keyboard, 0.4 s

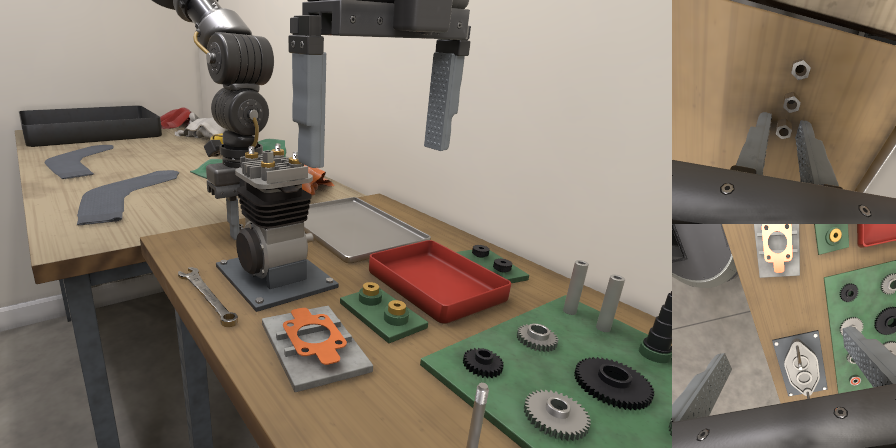R 36 73 356, 0 100 0, 84 0 55, 110. L -151 326 773, 0 100 0, 84 0 55, 26. Base. Camera 339, 1 37 93, 100 -3 0

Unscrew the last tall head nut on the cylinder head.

L> r28 e3
